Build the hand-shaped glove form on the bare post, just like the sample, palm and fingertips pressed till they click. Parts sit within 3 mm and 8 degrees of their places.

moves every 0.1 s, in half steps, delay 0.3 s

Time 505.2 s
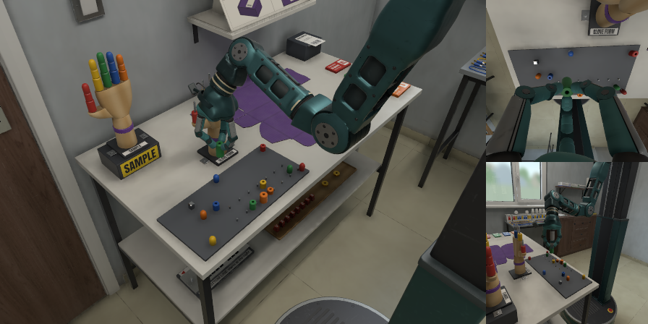C541 R486649446500600500597500526015t500484651i514508651m486508651e549608403

R484412574
R486412576
R486412576
R486416573
R486422573
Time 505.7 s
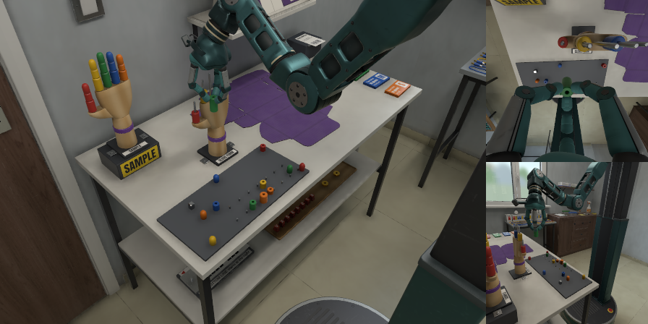C541 R482626465500600500597500526015t500484651i514508651m486508651e537598421

R489438563
R492462545
R494482526
hold
hold
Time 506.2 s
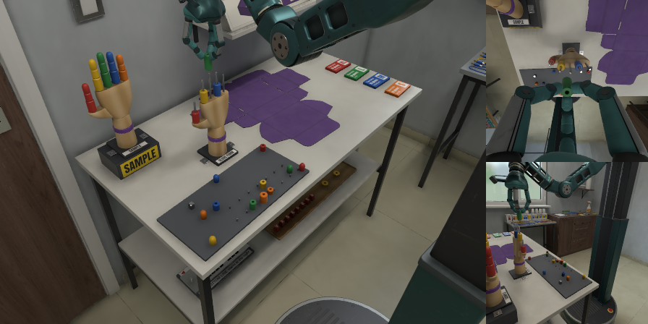C541 R479607483500600500597500526015t500484651i514508651m486508651e529581439

hold
hold
hold
R500502500
hold
hold
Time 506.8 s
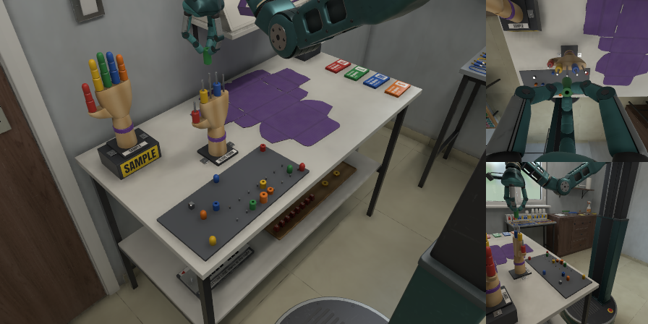C541 R478606485500600500597500526015t500484651i514508651m486508651e528577441

hold
R501512498
R501526498
R503534500
R502536501
R500550500
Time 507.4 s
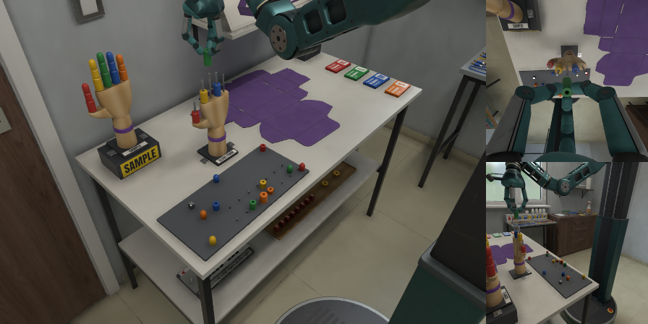C541 R478608485500600500597500526015t500484651i514508651m486508651e529578441

R498566499
R500574497
R500570500
R500552500
R500528500
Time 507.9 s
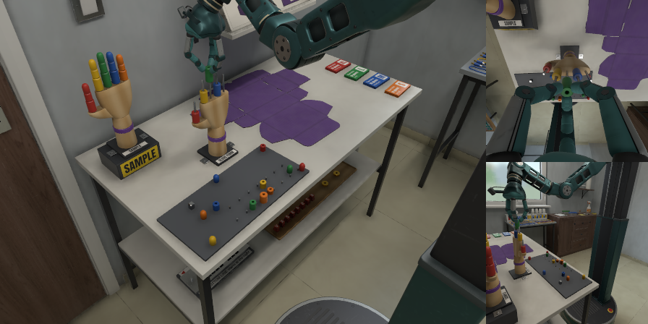C541 R478621485500600500597500526015t500484651i514508651m486508651e530582438

hold
hold
hold
Rt500509496i485491491m513493493
Rt500507497i489493494m510495495
